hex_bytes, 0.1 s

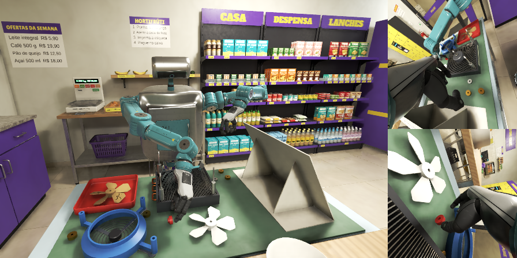R -65 452 549, -43 89 -13, 29 0 -96, 28, tips 15 17 124, 15 77 125, 6 44 74. L 164 295 900, 0 100 0, 69 1 73, 25, tips 17 -19 107, 17 -74 107, 6 -43 74. Base. Camera 1291, 0 28 96, 100 1 0

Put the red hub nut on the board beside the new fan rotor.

8127F1868800800800B5E800800800800800800800800800800800800800800800BDC800800800800800800800800800800800800
